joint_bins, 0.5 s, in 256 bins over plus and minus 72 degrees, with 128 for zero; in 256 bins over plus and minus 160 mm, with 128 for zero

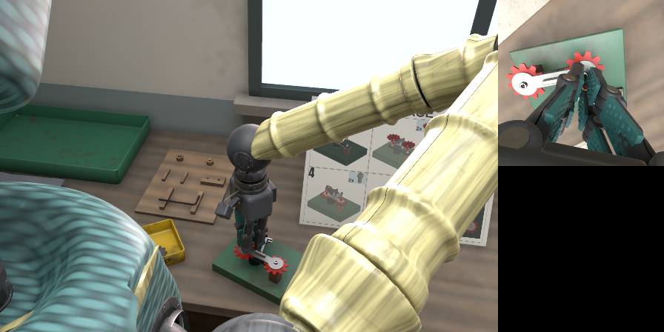R joints 117 38 45 125 -87 -56 132, 577 -134 97, -1 0 -100, 80 60 0, 6. Torso joints 661. Camera -182 -251 897, 77 12 -62, 15 -99 -1

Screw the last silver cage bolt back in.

128 128 128 128 128 128 131 49 128
